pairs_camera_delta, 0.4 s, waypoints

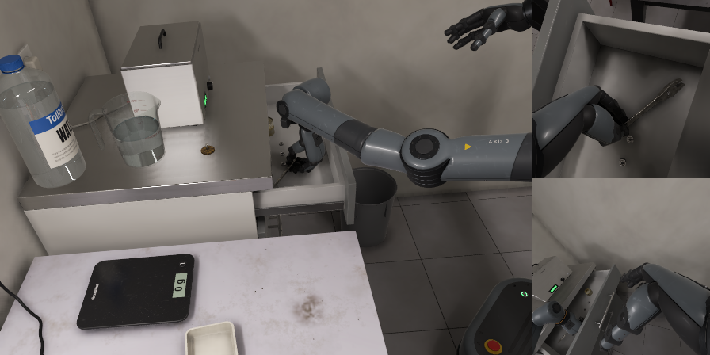R 463 -323 1081, -77 59 22, -11 -47 88, 96, tips 17 -13 122, 29 106 124, 6 107 125, -18 107 121. L 71 -37 1251, -52 38 77, -67 -74 -8, 0, tips 17 -39 123, 24 -56 125, 6 -55 124, -13 -50 121. Camera 768, -8 -77 -63

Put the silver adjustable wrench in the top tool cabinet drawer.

R: position x=-1 y=+0 z=+0 | L: position x=+2 y=-2 z=-1 rotation rx=-0.8 ry=+0.9 rz=-1.1 grip=+5 thumb thumb_x=+0 thumb_y=+3 thumb_z=+1 index index_x=+0 index_y=-2 index_z=+0 middle middle_x=+0 middle_y=-2 middle_z=+0 ring ring_x=+0 ring_y=-3 ring_z=+0
